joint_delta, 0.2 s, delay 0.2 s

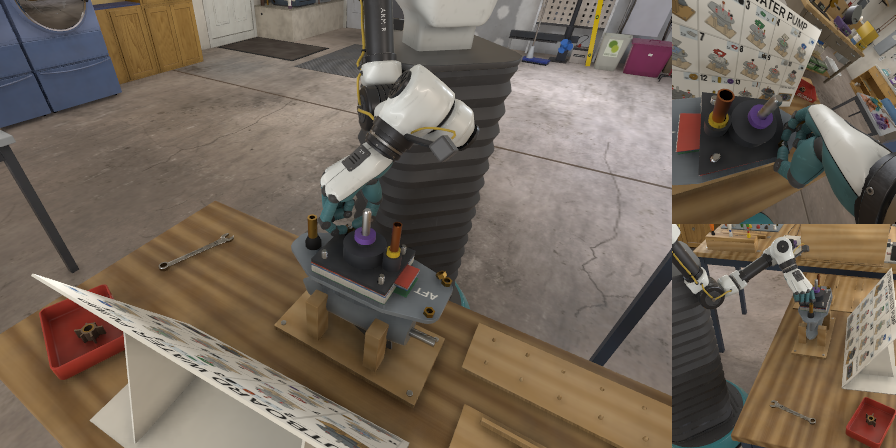R joints 16 0 95 -38 -101 71, 443 -335 192, 0 0 -100, 14 -99 0, 2, tips 18 34 105, 21 59 108, 7 43 70, -10 40 63, -21 39 57. Torso joints 450. Base. Camera 892 -458 562, -77 18 -61, 21 98 1

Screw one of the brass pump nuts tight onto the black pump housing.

R418565625674622228506t500496500i499505500m500500502r500500502l500500501 B500500500
